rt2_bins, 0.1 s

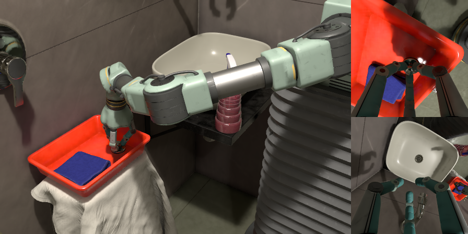R 591 -198 1166, 0 0 -100, 0 100 0, 30, tips 0 -23 147, 20 12 147, -20 12 147. L 574 382 748, 13 -3 -99, -50 -86 -4, 16, tips 0 16 146, 13 -7 147, -14 -8 146. Camera -185 1056 1482, 52 -66 -54, -79 -61 -1

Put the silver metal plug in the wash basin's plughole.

0 128 128 128 128 128 128 200 128 128 128 128 128 128 128 128 128 128 128 135 128 128 128 254 128 128 128 128 128 128 128 128 128
